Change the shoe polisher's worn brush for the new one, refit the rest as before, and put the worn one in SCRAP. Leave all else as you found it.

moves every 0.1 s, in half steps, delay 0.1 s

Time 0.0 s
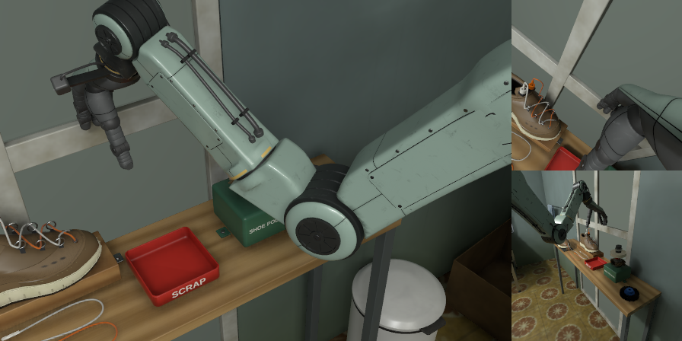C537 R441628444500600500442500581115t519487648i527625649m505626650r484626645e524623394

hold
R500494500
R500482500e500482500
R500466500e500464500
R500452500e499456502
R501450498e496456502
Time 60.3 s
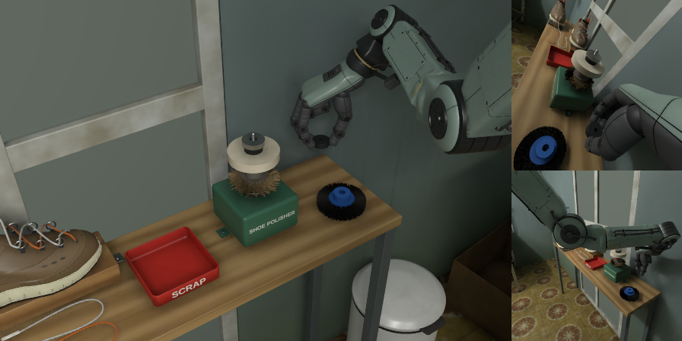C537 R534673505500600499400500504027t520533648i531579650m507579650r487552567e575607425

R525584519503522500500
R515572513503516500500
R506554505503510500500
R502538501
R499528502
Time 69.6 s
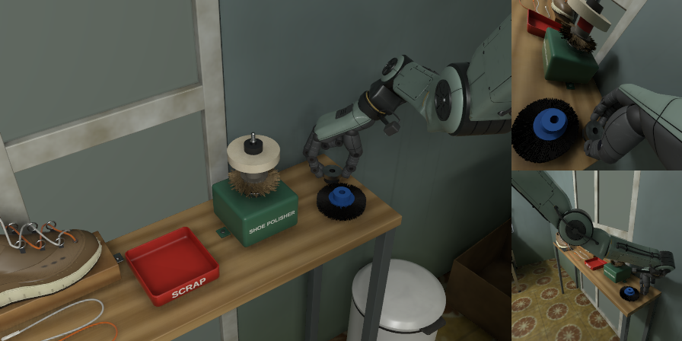C537 R540695510500600500403500522038t519527649i531584650m508584650r487551567e577603430

Rt500499500i500501500m500501500
Rt500498500i500502500m500502500
Rt500495500i500505500m500505500r500499502
Rt500496500r500498506
Rt500498500r500499506
Rr500499507
R500486500r500499506
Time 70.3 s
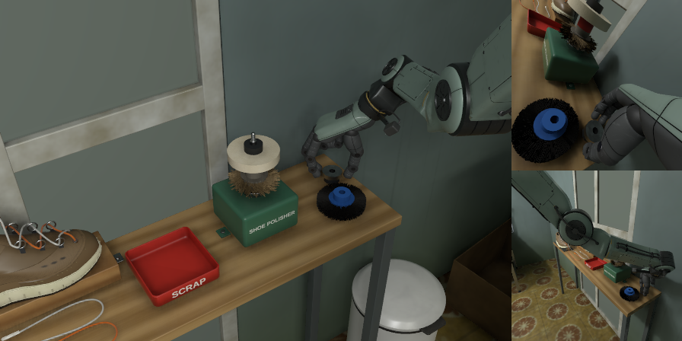C537 R541695510500600500403500522049t519522649i531590650m508590650r487549573e577603430

R498466499r500499505
R494446495500498500500
R487428491500496500500
R478416483500494500500r500500501
R467408477500492500500
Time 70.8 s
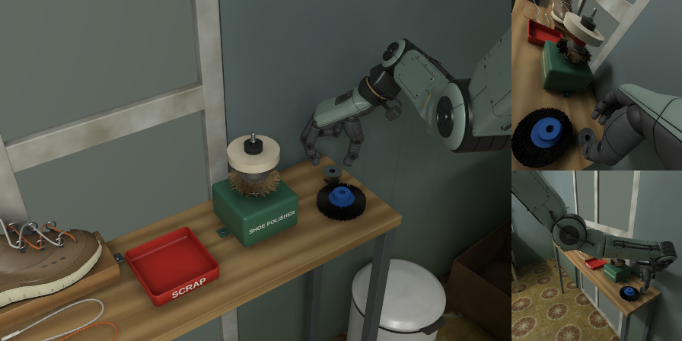C537 R539684509500600500402500521049t519522649i531590650m508590650r487548579e577608424

R458406472498492499500
R451408465497490500500
R446414461497488500500
R442418457497488500500
R437422456499488502500
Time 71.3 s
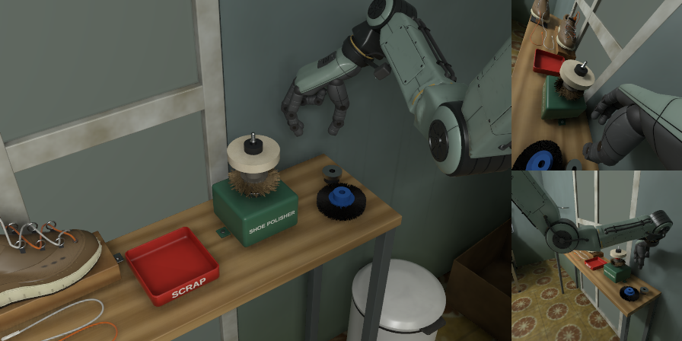C537 R528659501500600501401500512049t519522649i531590650m508590650r487548580e573611418

R434426454499488502500
R430432450497490500500
R425442446497490500500
R425470446500490500500
R428508448500492500500
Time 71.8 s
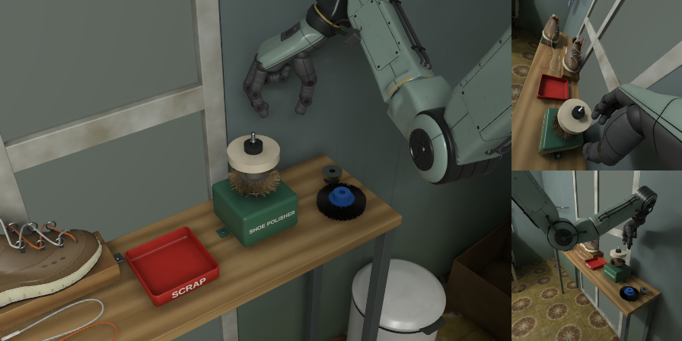C537 R512641489500600500400500503049t519522649i531590650m508590650r487548580e566612415

R446542461499494502500
R473564482
R494564498499498502500
R502550501
R502530501
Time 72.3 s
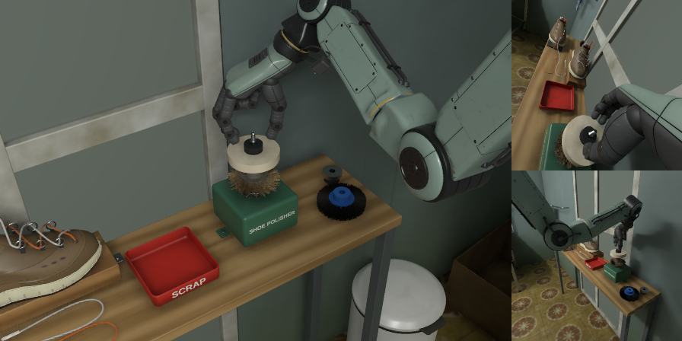C537 R498650479500600500400500497049t519522649i531590650m508590650r487548580e563614410

R501512498
hold
hold
hold
Rt500504500i500497500m500496500
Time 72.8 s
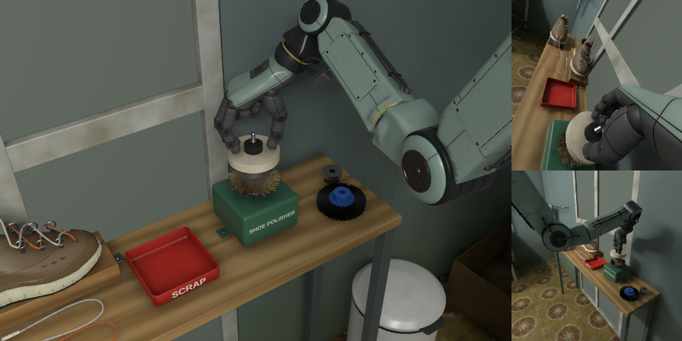C537 R498654479500600500400500497049t519522649i531590650m508590650r487548580e563614409

Rt500505500i500496500m500494500
Rt500505500i500496500m500494500
Rt500504500i500496500m500494500
Rt500504500i500496500m500494500
Rt500504500i500496500m500494500
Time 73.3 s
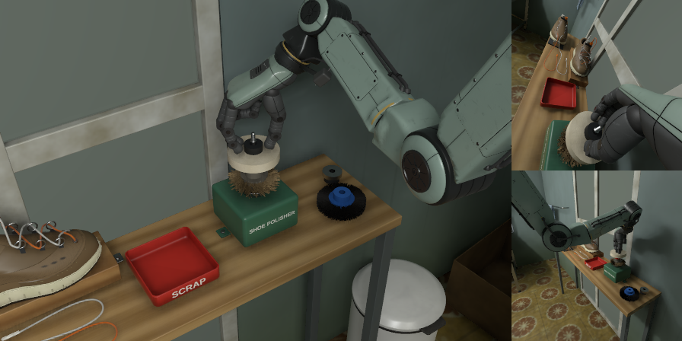C537 R498654479500600500400500497039t520527649i531586650m508584650r487548580e563614409

Rt500504500i500496500m500494500
Rt500499500i500496500m500500499
Ri500496500m500500499
Ri500496500
Rt500504499i500499500m500498499
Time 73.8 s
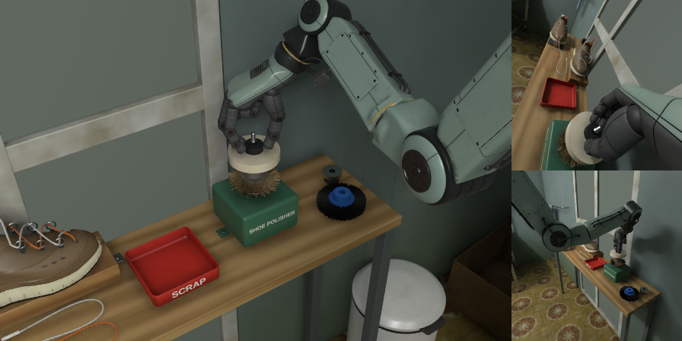C537 R498654479500600500400500497032t520529649i531579650m508580650r487548580e563614409

Rt500510498i499498499m500495498r500500498
Rt501514497i499496498m499493498r500500496
Rt501511498i499496499m499494499
R500490500r500500496
R500472500m500495498r500500497
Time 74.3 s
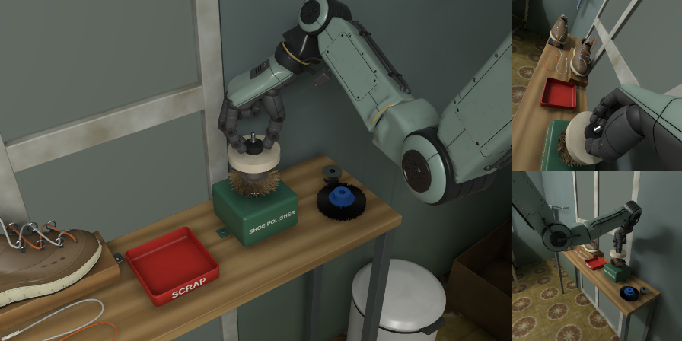C537 R498654479500600500400500497029t520531648i531579649m508579650r487548576e563614409

R500450500t500509498r500500497
R500430500r500501497
R500416500t500511498i499494499m500494498r500501497
R500408500500498500500t500512497i499494498m500493497r500501497
R501428480500494500500t500514497i499493498r500501497
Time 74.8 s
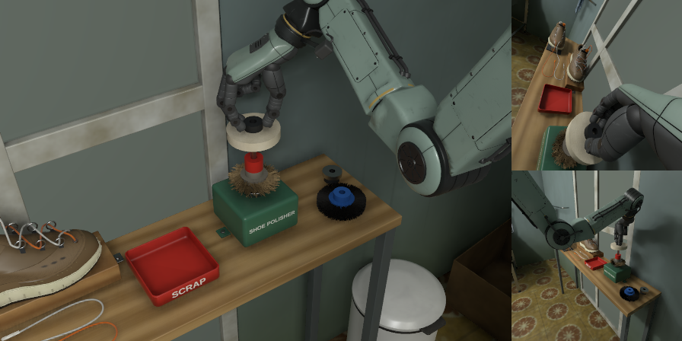C537 R498640479500600500400500497029t520531649i530579650m508579650r487549571e562613412

R505468446498492499500t501514497
R507512422498490499500i500494499r500501498
R507546416498490499500r500502499
R508568420498488499500
R508578427499486502500
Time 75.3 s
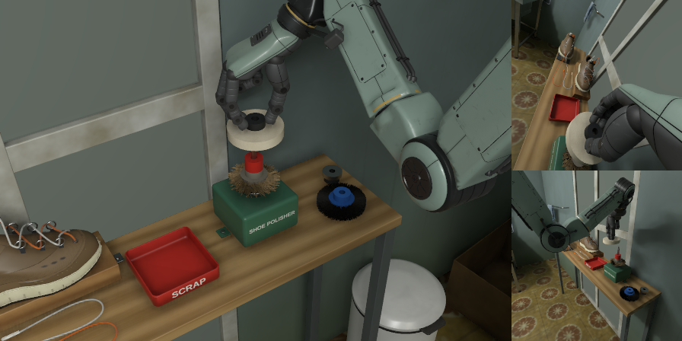C537 R499635465500600501400500490028t519531649i531578650m508579649r487551568e563616404

R507584437499488502500t501512497i499495498m500494498
R506588441500488500500t501509498i499496499m500495499
R505592449500488500500t501510498
R505596457500488500500t501512498m499494498
R502598470500490500500t501513497i499494498m499493497
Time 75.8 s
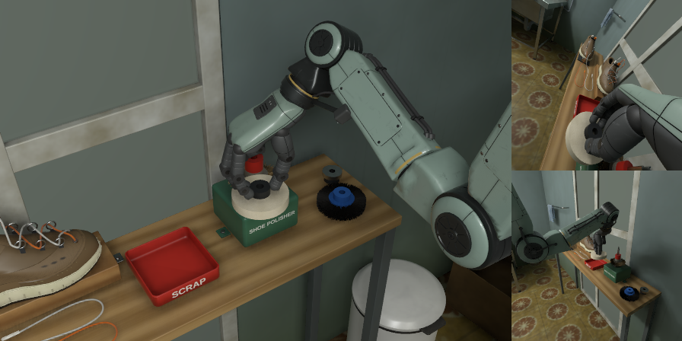C537 R501658447500600500402500478029t519531649i531578650m508579650r487552568e571623387

R502602483500492500500t501514497m500492497
R501598493500494500500
R501586498500496500500
R500566500
R500546500
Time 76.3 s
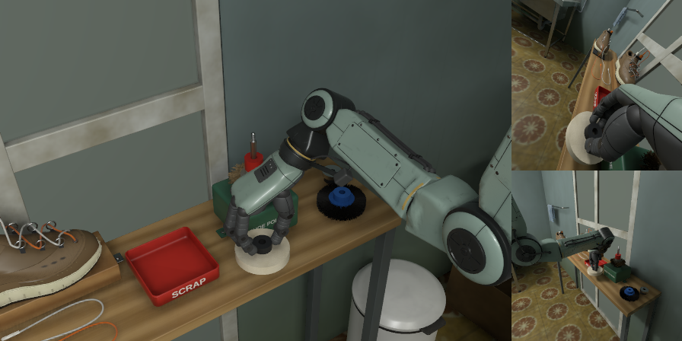C537 R502683443501600500404501471028t519531649i531578650m509579650r487552568e573623383

R500530500502500501500
R500524500
R500516500t501511497i499495499m499494498
R500506500t501509498i499496499m499495498
hold
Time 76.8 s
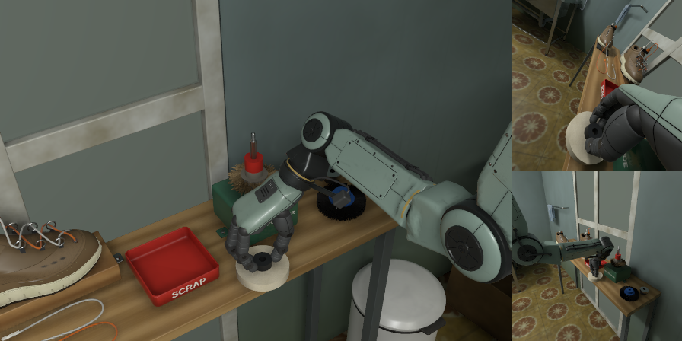C537 R502694443500600500404500471029t519531649i531578650m508579650r487552568e572623384

hold
Rt500505499i500498499m500497499
Rt499500500i501500500m501500500
Rt500499500i500501500m500501500
hold
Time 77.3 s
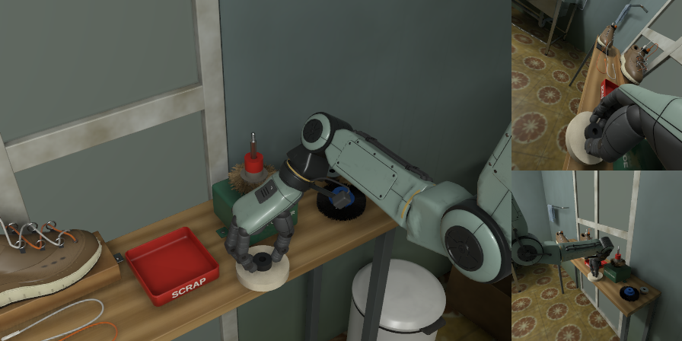C537 R501694443500600500404500471030t519530649i531579649m508579650r487552568e572623384

Rt500499500i499501500m500501500
Ri500502500m500501500
Rt500495500i500505500m500506500r500500501
Rt500493500i500509500m500509500r500498505
Rt500495500r500499506
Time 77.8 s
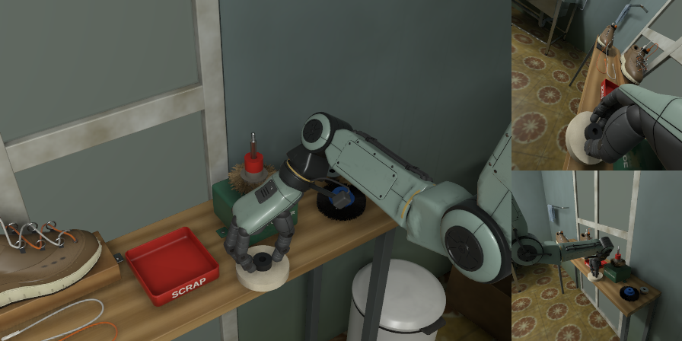C537 R502694443500600500404500471036t519527649i531582650m508582650r487552568e572623384

Rr500499506
Rr500499506
Rr500498505
R500490500r500498504
R500472500500502500500
